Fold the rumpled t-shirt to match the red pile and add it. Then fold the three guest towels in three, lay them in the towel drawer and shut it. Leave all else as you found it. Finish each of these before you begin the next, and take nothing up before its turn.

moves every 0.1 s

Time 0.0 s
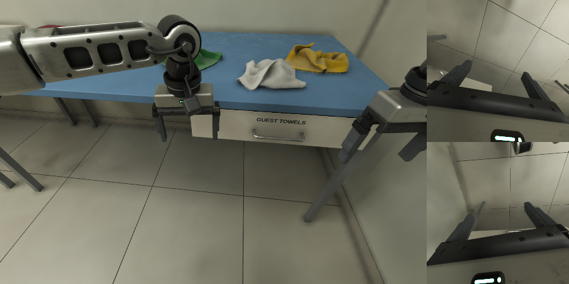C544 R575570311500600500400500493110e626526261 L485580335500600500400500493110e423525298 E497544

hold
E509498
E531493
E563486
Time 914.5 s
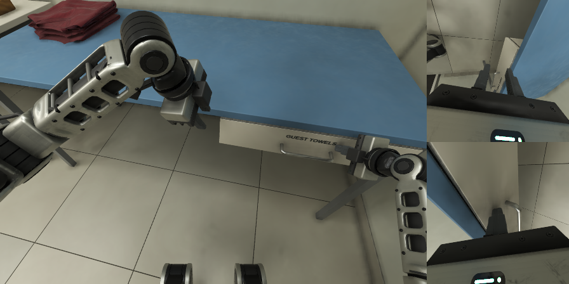C553 R598624342489565575486574434000e583599232 L495581329528591532519462591034e419565291 E500552

R501500503
hold
hold
hold
R501500501
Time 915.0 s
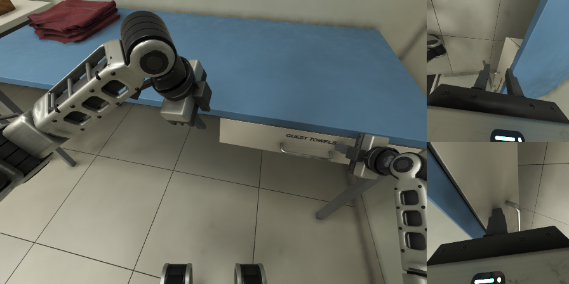C553 R598624343489565575486574434000e583599233 L495581329528591532519462591034e419565291 E500552

R501500502
R501500502
R501500502
hold
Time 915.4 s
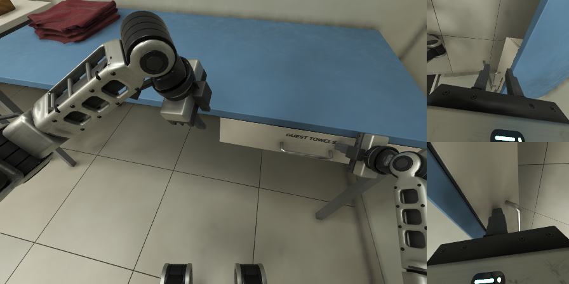C553 R599624344489565575486574434000e584599234 L495581329528591532519462591034e419565291 E500552

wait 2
R501500501
R501500502
R501500502
R501500502
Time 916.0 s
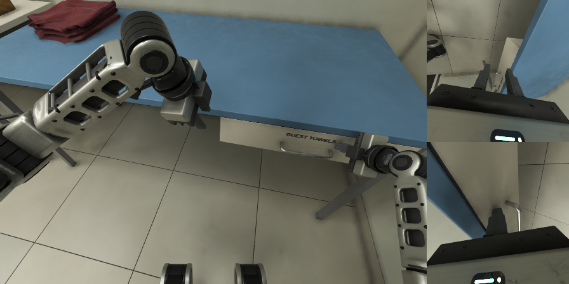C553 R599624344489565575486574434000e584599234 L495581329528591532519462591034e419565291 E500552

hold
hold
R498497489499501500500
R495495476e494501479
R492496470498500500500e493501474
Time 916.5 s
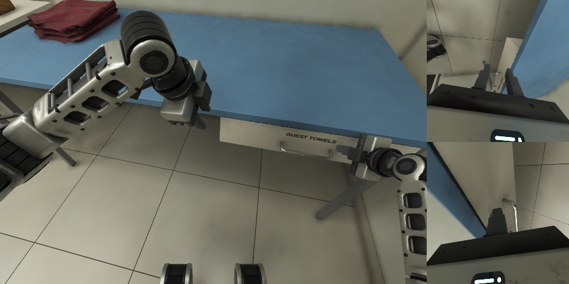C553 R598623339489566575486573434000e583599230 L495581329528591532519463591034e419565291 E500552

R493495470497499500528e496499475 L500500500500500500519
R494494472496500501500
R494492475494500502540 L500500500500500500521
R494491476494500502528
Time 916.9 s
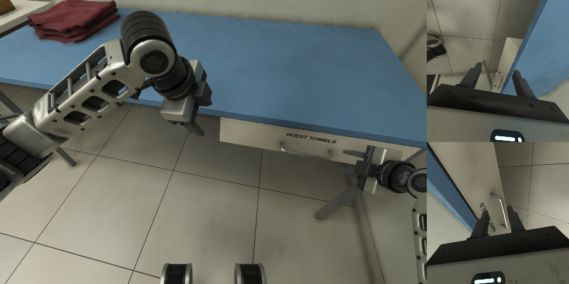C553 R595620328489569571485570430039e582598220 L495581329528591532519463591067e419565291 E500552

R494491476494500502540 L500500500500500500519
R494492475494499501528e501496487
R495491476494499501530 L500500500500500500519
R494491476493500502500
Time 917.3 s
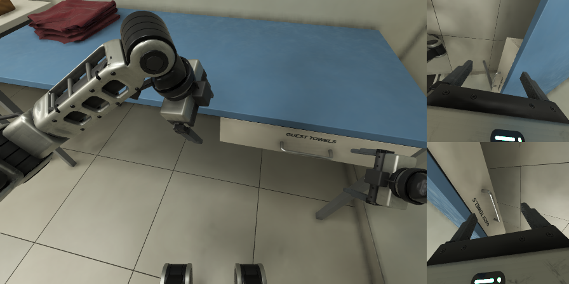C553 R593616315487576564484562423110e583596214 L495581329528591532519463591110e419565291 E500552

R495492478494500502500
R497496486497500501500
R499499496499500500500
hold
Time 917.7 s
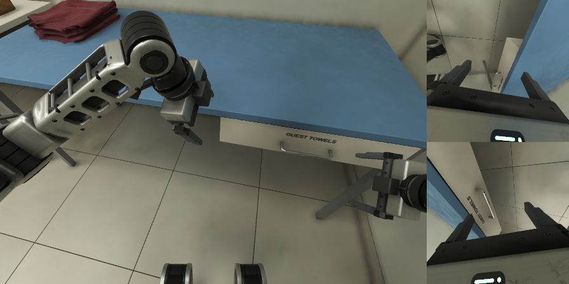C553 R591613309486579560483557420110e584595210 L495581329528591532519463591110e419565291 E500552

hold
R500500500
hold
hold
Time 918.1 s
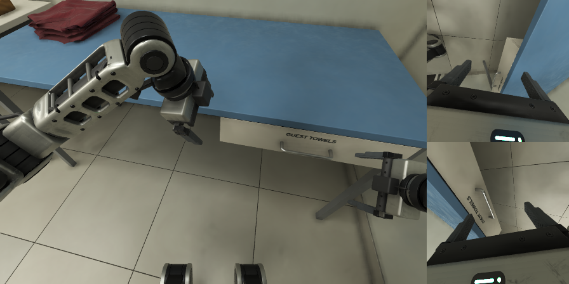C553 R591614309486579559483557420110e584595210 L495581329528591532519463591110e419565291 E500552

hold
hold
hold
hold
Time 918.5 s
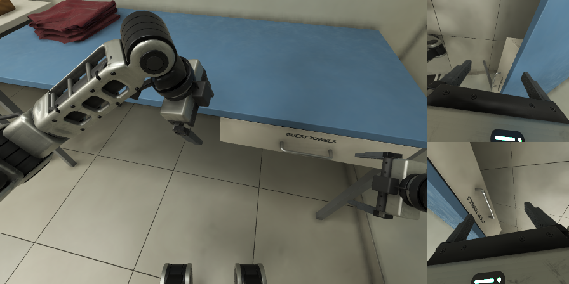C553 R591614309486579559483557420110e584595210 L495581329528591532519463591110e419565291 E500552

done
